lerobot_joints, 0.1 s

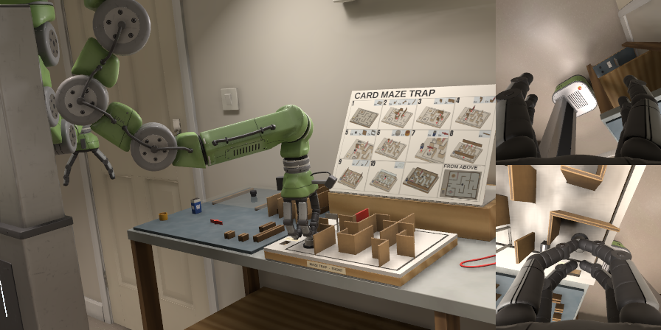R joints 36 -36 72 62 141 119 -91, 361 -396 59, 3 -1 -100, -96 -27 -3, 0, tips 18 -6 145, 18 8 145, -18 9 146, -18 -9 146. L joints 46 -24 70 66 122 146 -138, 340 468 137, 0 0 -100, 83 -55 0, 126, tips 18 74 147, 18 -74 147, -18 -74 147, -18 74 147. Torso joints 788. Base. Camera -624 -1189 462, 71 68 -18, 68 -73 -10
{"right_j1.pos": 35.8, "right_j2.pos": -35.9, "right_j3.pos": 72.2, "right_j4.pos": 61.5, "right_j5.pos": 140.5, "right_j6.pos": 118.7, "right_j7.pos": -91.4, "right_grip.pos": 0, "right_thumb_x.pos": 18.1, "right_thumb_y.pos": -6.2, "right_thumb_z.pos": 145.3, "right_index_x.pos": 18.4, "right_index_y.pos": 8.1, "right_index_z.pos": 145.0, "right_middle_x.pos": -18.4, "right_middle_y.pos": 8.9, "right_middle_z.pos": 145.6, "right_ring_x.pos": -18.4, "right_ring_y.pos": -9.4, "right_ring_z.pos": 146.3, "left_j1.pos": 45.9, "left_j2.pos": -24.1, "left_j3.pos": 70.2, "left_j4.pos": 65.5, "left_j5.pos": 121.7, "left_j6.pos": 145.6, "left_j7.pos": -137.8, "left_grip.pos": 100, "left_thumb_x.pos": 18.4, "left_thumb_y.pos": 74.0, "left_thumb_z.pos": 146.6, "left_index_x.pos": 18.4, "left_index_y.pos": -74.1, "left_index_z.pos": 146.5, "left_middle_x.pos": -18.4, "left_middle_y.pos": -74.1, "left_middle_z.pos": 146.5, "left_ring_x.pos": -18.4, "left_ring_y.pos": 74.1, "left_ring_z.pos": 146.5, "t1.pos": 788.0, "forward.pos": 0.0, "left.pos": 0.0, "turn_left.pos": 0.0}

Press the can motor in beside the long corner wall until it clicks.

{"right_j1.pos": 35.9, "right_j2.pos": -36.0, "right_j3.pos": 72.9, "right_j4.pos": 61.3, "right_j5.pos": 140.1, "right_j6.pos": 119.7, "right_j7.pos": -92.0, "right_grip.pos": 2, "right_thumb_x.pos": 18.2, "right_thumb_y.pos": -9.2, "right_thumb_z.pos": 146.3, "right_index_x.pos": 18.4, "right_index_y.pos": 10.2, "right_index_z.pos": 145.9, "right_middle_x.pos": -18.4, "right_middle_y.pos": 10.0, "right_middle_z.pos": 146.1, "right_ring_x.pos": -18.4, "right_ring_y.pos": -9.3, "right_ring_z.pos": 146.4, "left_j1.pos": 45.9, "left_j2.pos": -24.2, "left_j3.pos": 70.2, "left_j4.pos": 65.6, "left_j5.pos": 121.7, "left_j6.pos": 145.6, "left_j7.pos": -137.8, "left_grip.pos": 100, "left_thumb_x.pos": 18.4, "left_thumb_y.pos": 74.0, "left_thumb_z.pos": 146.6, "left_index_x.pos": 18.4, "left_index_y.pos": -74.1, "left_index_z.pos": 146.5, "left_middle_x.pos": -18.4, "left_middle_y.pos": -74.1, "left_middle_z.pos": 146.5, "left_ring_x.pos": -18.4, "left_ring_y.pos": 74.1, "left_ring_z.pos": 146.5, "t1.pos": 788.1, "forward.pos": 0.0, "left.pos": 0.0, "turn_left.pos": 0.0}
